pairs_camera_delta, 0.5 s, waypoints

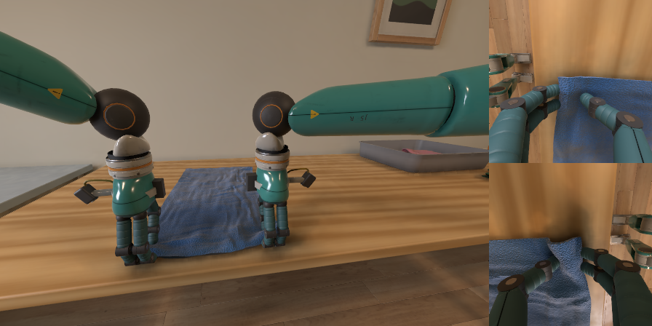R 49 143 357, 0 95 32, 15 32 -94, 26, tips 0 -23 146, 12 21 147, -12 21 147. L -178 154 320, -1 95 31, -15 -31 94, 26, tips 0 22 145, 12 -21 147, -12 -21 147. Base. Head -9 17. Camera 261, 0 -95 -30

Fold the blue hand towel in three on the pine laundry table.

R: position x=-1 y=-1 z=+7 rotation rx=-0.2 ry=+0.0 rz=+0.0 grip=-18 thumb thumb_x=+0 thumb_y=+9 thumb_z=+0 index index_x=+0 index_y=-10 index_z=+0 middle middle_x=+0 middle_y=-9 middle_z=+0 | L: position x=-1 y=-1 z=+7 rotation rx=-0.2 ry=+0.1 rz=+0.0 grip=-17 thumb thumb_x=+0 thumb_y=-9 thumb_z=+0 index index_x=+0 index_y=+9 index_z=+0 middle middle_x=+0 middle_y=+10 middle_z=+0 | base forward=+0 left=+0 turn_left=+0.0 | head pan=+0.1 tilt=+0.1
